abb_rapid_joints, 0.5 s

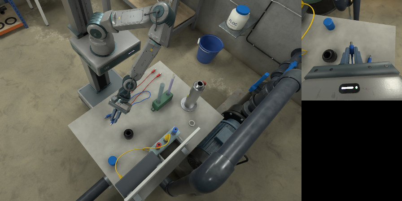R joints -35 60 -60 130 -42 -8 -62, 466 -244 891, 19 -68 -71, -96 -28 1, 12. Torso joints 552. Base. Camera 834 -416 1867, -29 36 -88, 68 73 7
MoveAbsJ [-35.2,60.4,-59.7,129.9,-42.2,-8.3,-62.3], vmax, fine, tool0;
g_MoveTo 12.4;
Set_torso [552.2];
Set_base [0.0,0.0,0.0];

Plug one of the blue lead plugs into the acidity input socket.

MoveAbsJ [-29.7,61.8,-67.5,124.8,-48.5,-28.1,-77.1], vmax, fine, tool0;
g_MoveTo 0.4;
